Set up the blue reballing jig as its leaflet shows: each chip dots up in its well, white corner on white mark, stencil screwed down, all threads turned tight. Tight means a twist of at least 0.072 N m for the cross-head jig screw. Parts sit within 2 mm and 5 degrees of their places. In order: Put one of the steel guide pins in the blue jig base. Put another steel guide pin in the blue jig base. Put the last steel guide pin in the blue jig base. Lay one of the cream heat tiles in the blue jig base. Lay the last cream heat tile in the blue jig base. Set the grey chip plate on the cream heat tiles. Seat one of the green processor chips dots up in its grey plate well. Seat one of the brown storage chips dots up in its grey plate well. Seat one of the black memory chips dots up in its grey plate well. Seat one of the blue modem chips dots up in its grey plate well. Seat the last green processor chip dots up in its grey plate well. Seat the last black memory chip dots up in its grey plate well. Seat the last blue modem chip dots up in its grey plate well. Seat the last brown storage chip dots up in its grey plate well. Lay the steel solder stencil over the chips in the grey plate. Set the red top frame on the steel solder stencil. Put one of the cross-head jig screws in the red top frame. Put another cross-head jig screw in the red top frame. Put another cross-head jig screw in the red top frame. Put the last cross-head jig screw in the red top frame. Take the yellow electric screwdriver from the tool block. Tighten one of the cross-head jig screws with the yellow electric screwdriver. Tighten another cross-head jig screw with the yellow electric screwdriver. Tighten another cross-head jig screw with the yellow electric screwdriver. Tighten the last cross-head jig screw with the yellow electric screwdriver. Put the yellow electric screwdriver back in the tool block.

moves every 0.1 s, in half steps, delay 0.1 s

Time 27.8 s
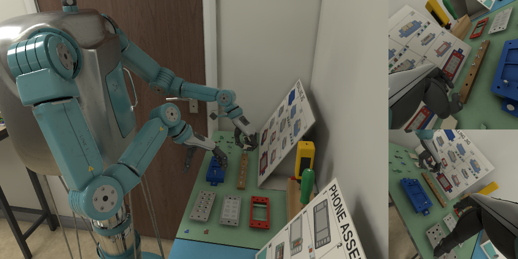C527 R500627438500600500599500512096t515488623i521606624m504606625e439600375 L543647495501600500427501569007t518468606i518437608m506457574e462585540

L500524500
L500522500
hold
L500504500
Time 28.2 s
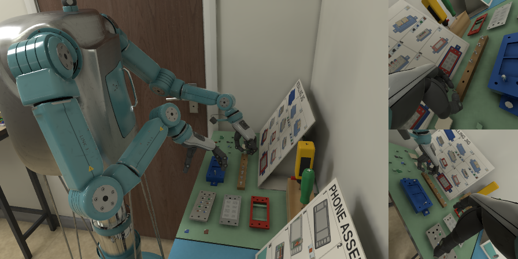C527 R500627438500600500599500512096t515488623i521606624m504606625e439600375 L543652495500600500427500569007t518468606i518437608m506457574e462586538

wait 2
Lt500498500i500503500
Lt500495500i500505500
Li501505500
Li501505500
Li501505500
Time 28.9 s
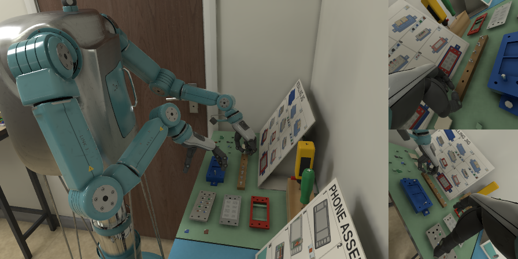C527 R500627438500600500599500512096t515488623i521606624m504606625e439600375 L543652495501600500427501569001t518465606i518441608m506457574e462586538

Lt500499500i500505500
Lt500501500i500503500
Lt500501499i500501499
Lt501498498i501502498m500500497
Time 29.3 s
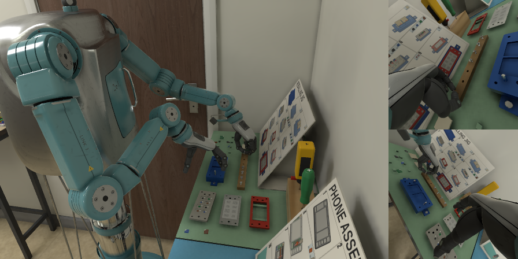C527 R500627438500600500599500512096t515488623i521606624m504606625e439600375 L543652495501600500427501569000t517464607i519446608m506457574e462586538

Lt501495497i501504497
L500498500m500500497
L500486500t500495498i500505498m500500497
L500470500m500500497
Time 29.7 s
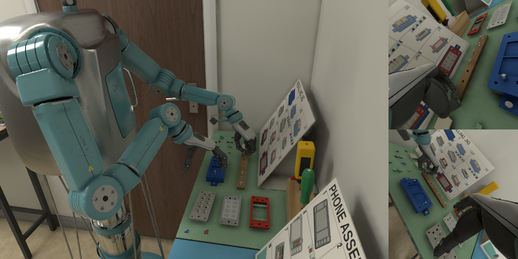C527 R500627438500600500599500512096t515488623i521606624m504606625e439600375 L543652495500600500427501569000t518463605i519446607m506457571e462586538

L494454497500502500500i501505498m500500497
L483448494500508500500m500500497
L456460488499524499500t501495498i501505497m500500497
L428476476494538497500m500500497
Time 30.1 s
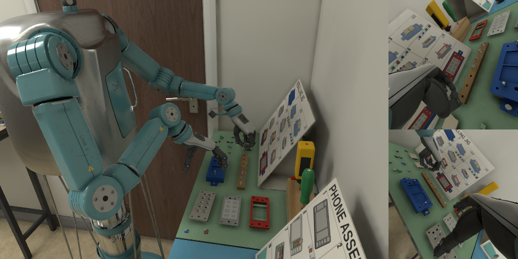C527 R500627438500600500599500512096t515488623i521606624m504606625e439600375 L541643494501600500429501570000t518463605i519447608m506456567e461585542

L408490471493550496500
L401498469493554496500m500499498
L414508474493548499500
L435514478494536500500
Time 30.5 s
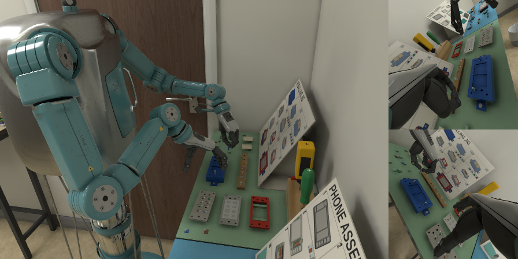C527 R500627438500600500599500512096t515488623i521606624m504606625e439600375 L524640489503600496455505589000t518463605i519447608m506456564e453586550

L463526486496520501500
L486532494
L497524500
hold
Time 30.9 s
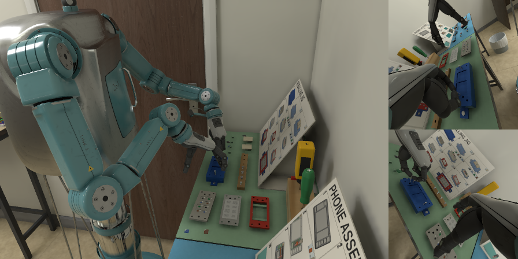C527 R500627438500600500599500512096t515488623i521606624m504606625e439600375 L515645486502600492471508595000t518463605i519447608m506455564e450588551

hold
hold
L503504500
L503508500
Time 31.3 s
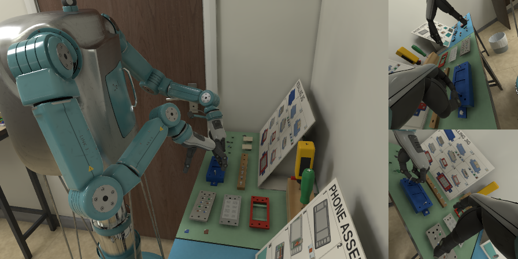C527 R500627438500600500599500512096t515488623i521606624m504606625e439600375 L514646486502600492471508595000t518463605i519447608m506455564e450588551

L501512499
L500514500
L500516500
L500516500
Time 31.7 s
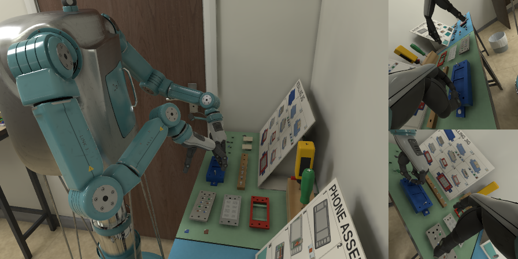C527 R500627438500600500599500512096t515488623i521606624m504606625e439600375 L515648486502600492471508595000t518463605i519447608m506455564e450588550

hold
hold
hold
Lt500498499i501503498
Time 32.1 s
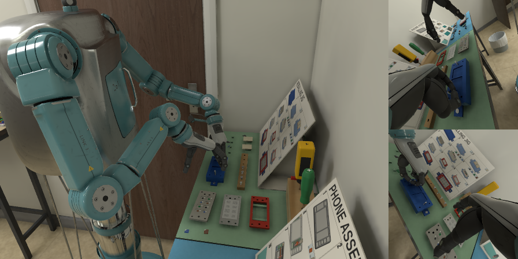C527 R500627438500600500599500512096t515488623i521606624m504606625e439600375 L515650486502600492471508595000t518463605i519447608m506455564e450589549

Lt500500499i500501500
Lt500501500i500499500
Lt500502500i499498500
Lt500502501i500497500
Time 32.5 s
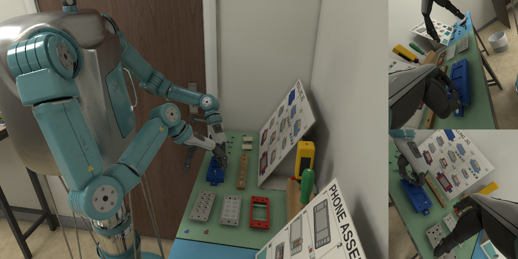C527 R500627438500600500599500512096t515488623i521606624m504606625e439600375 L515650486502600492471508595000t518464605i519446608m506455564e450589549

Lt500503501i500497499
Lt500508500i499490500m500500502
Lt499512501i498485500m500501507
Lt498515501i498483500m500502508
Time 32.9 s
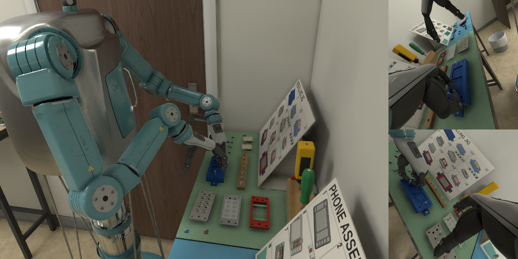C527 R500627438500600500599500512096t515488623i521606624m504606625e439600375 L515650486502600492471508595009t518471606i518438608m506456565e450589549

Lt497510501m500500507
Lt498505500i499494500
Lt500501499m500499502
L500492500
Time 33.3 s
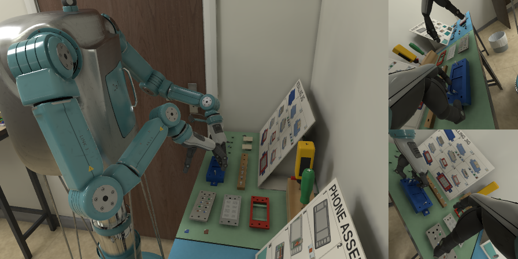C527 R500627438500600500599500512096t515488623i521606624m504606625e439600375 L515650486502600492471508595028t515483607i516424608m506456573e450589549

L500474500m500500501
L509466506500494500500
L523472517501480499500
L540484534503462500500
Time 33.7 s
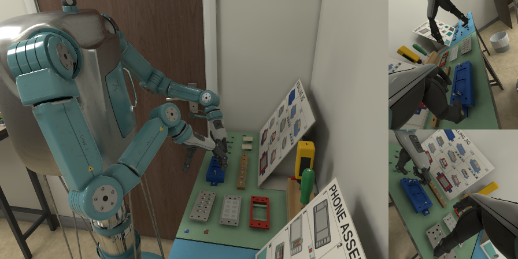C527 R500627438500600500599500512096t515488623i521606624m504606625e439600375 L516645487502600492468508594028t516482606i516423608m506456574e450588550

L557494548501444501500
L568498556503432503500
L572500558503428503500
L572500558503428503500
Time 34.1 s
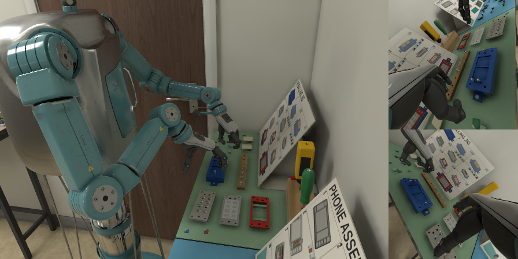C527 R500627439500600500599500512096t515488623i521606624m504606625e439600375 L529644497503600496432505573028t516482606i516423608m506456574e449588551

L571500559503428503500
L567502555503434503500
L560504548504442501500
L543510534503458500500
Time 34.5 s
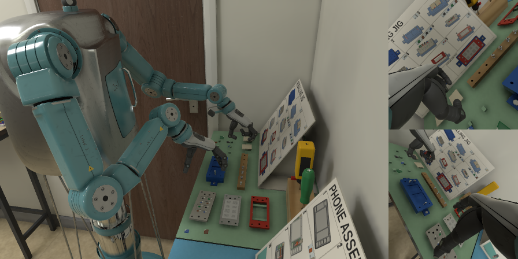C527 R500627438500600500599500512096t515488623i521606624m504606625e439600375 L543644509502600498405502532028t516482606i516423608m506456574e452589545

L521520515503478500500
L507522504
L501512501
hold
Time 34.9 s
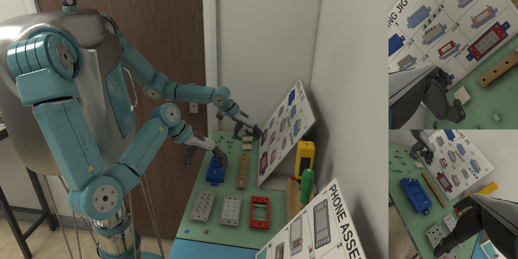C527 R500627438500600500599500512096t515488623i521606624m504606625e439600375 L547647512502600500402502518028t516482606i516423608m506456574e455590540

L500500500500500500500
L500500500
L500504500
L500516500500498500500
L500530500
L500536500
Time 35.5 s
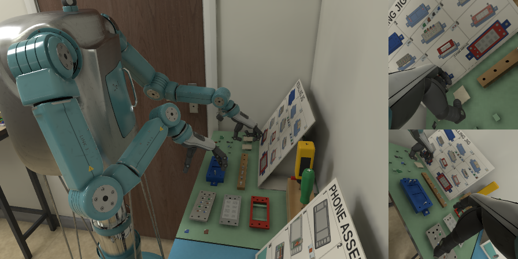C527 R500627438500600500599500512096t515488623i521606624m504606625e439600375 L548649512502600500402502517028t516482606i516423608m506456574e455590539

L500534500
L500520500
hold
hold
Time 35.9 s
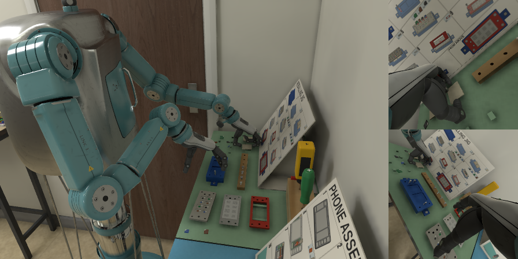C527 R500627438500600500599500512096t515488623i521606624m504606625e439600375 L548655512502600500401502517028t516482606i516423608m506456574e456591537

Lt500498500i500503500
Lt501495500i501505500
Li501505500
Li501505500
Lt500498500i500505500
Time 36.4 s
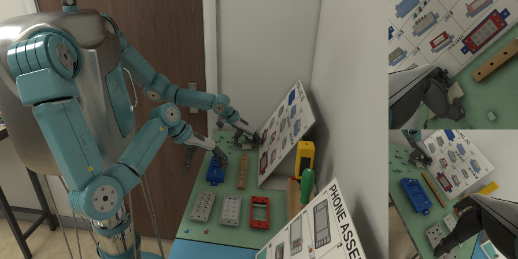C527 R500627438500600500599500512096t515488623i521606624m504606625e439600375 L548655512502600500401502517022t517479606i517428608m506456574e456591537

Lt500501500i500502499
Lt500499499i501503498m500500497
hold
L500498500t500496499i501504499m500500497
L500484500m500500497
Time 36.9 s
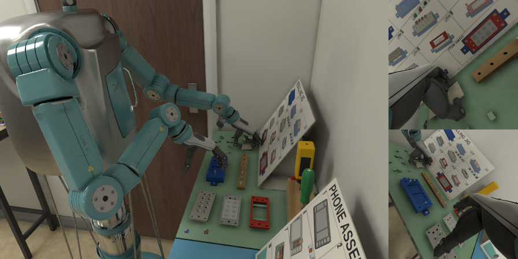C527 R500627438500600500599500512096t515488623i521606624m504606625e439600375 L547655512502600500401502517022t517479607i517429607m506456572e456591537

L497468497i500505499m500500497
L486454486m500500497
L470450470
L449464449500502500500m500500497
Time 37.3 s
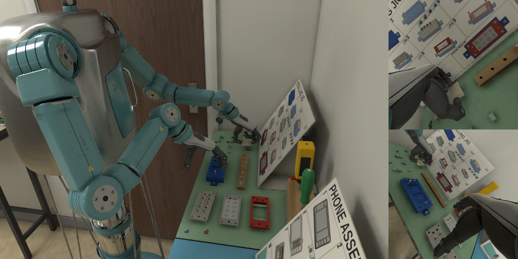C527 R500627438500600500599500512096t515488623i521606624m504606625e439600375 L546649511502600500401502517022t517479607i517429608m506456568e454591539

L433484431500504500500
L425498423499506501500
L425502423
L425502423500504500500
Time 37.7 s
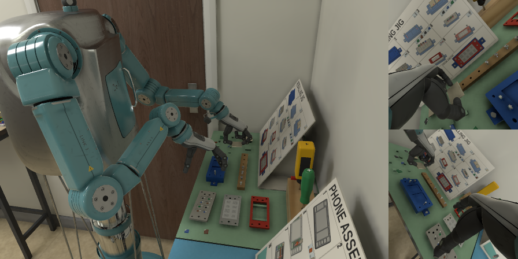C527 R500627438500600500599500512096t515488623i521606624m504606625e439600375 L533644498502600500402502519022t517479607i517429608m506456565e445596538

L426502424500504500500
L436506434500504500500
L452512449500504500500
L472522472
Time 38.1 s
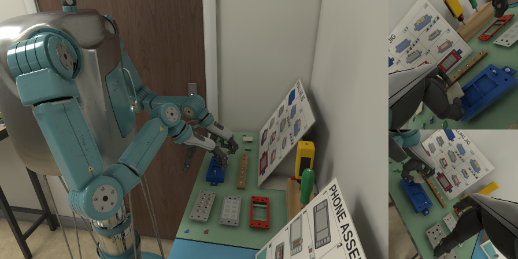C527 R500627438500600500599500512096t515488623i521606624m504606625e439600375 L518645483502600500402503522022t517479607i517429608m506456565e435601533

L490530490
L499522499
hold
hold
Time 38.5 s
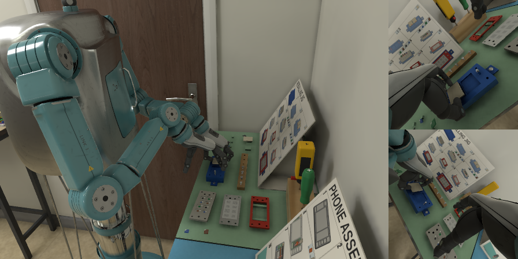C527 R500627438500600500599500512096t515488623i521606624m504606625e439600375 L514650479502600500403502523022t517479607i517429608m506456565e432602530

hold
L501504501
L501508501
L501510501
L500510500
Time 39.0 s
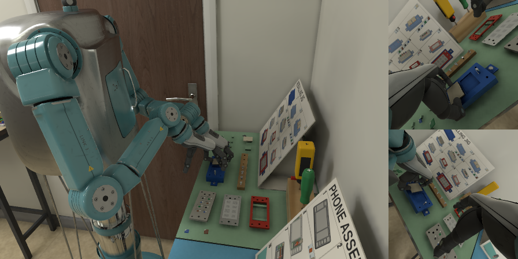C527 R500627438500600500599500512096t515488623i521606624m504606625e439600375 L514651480502600500403502523022t517479607i517429608m506456565e432602530

hold
hold
hold
Lt500498499i501502499
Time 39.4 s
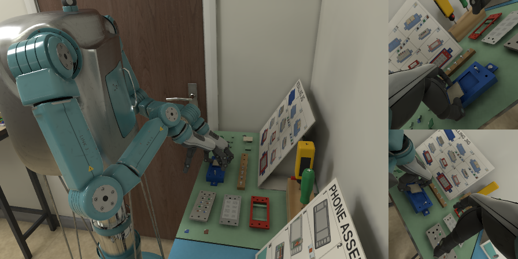C527 R500627438500600500599500512096t515488623i521606624m504606625e439600375 L514652480502600500403502523022t517479607i517429608m506456565e432602530

Lt500499500i500501500
Lt500501500i500499500
Lt500502500i500498500
Lt499503500i499497500
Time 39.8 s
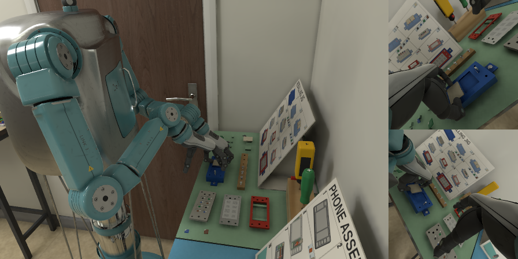C527 R500627438500600500599500512096t515488623i521606624m504606625e439600375 L514652480502600499403502523022t517479607i517429608m506456565e432602530

Lt499504500i499497500
Lt499505501i500497500
Lt499504501i500498500
L500502500
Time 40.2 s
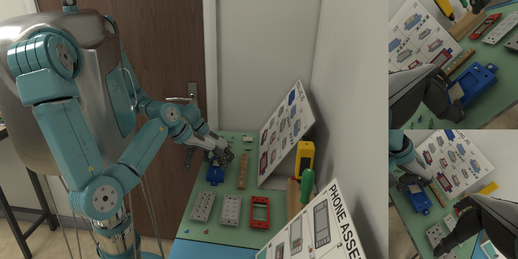C527 R500627438500600500599500512096t515488623i521606624m504606625e439600375 L514652480502600499403502523028t516483607i516425608m506456565e432602530

hold
L500494500
L500476503
L510462515500500500500t501499499i500499499m500500502
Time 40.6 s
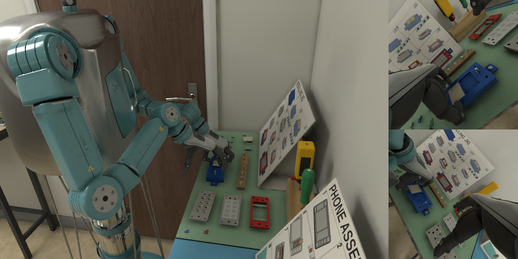C527 R500627438500600500599500512096t515488623i521606624m504606625e439600375 L514651479502600500403502523030t515485608i516424608m506456565e432602530

L527460535t501498499i500499500m500501505
L544472558m500500506
L554488576m500500506
L560498585t500499500
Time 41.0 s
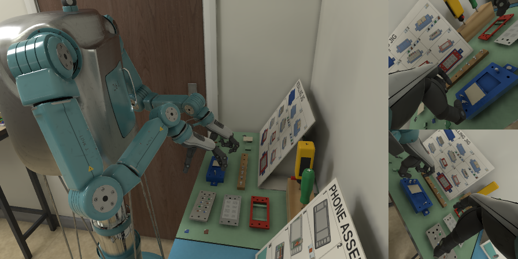C527 R500627438500600500599500512096t515488623i521606624m504606625e439600375 L521644488502600500403502523029t516484607i516423608m506457571e436600535

L564498586
L566498587500500500500m500500501
L563500587
L563500587
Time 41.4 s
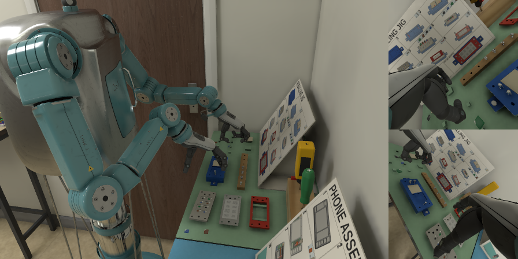C527 R500627438500600500599500512096t515488623i521606624m504606625e439600375 L535644507502600500403502523028t516483607i516423608m506457574e444595543

L563500587
L560500582
L553502572
L538508552
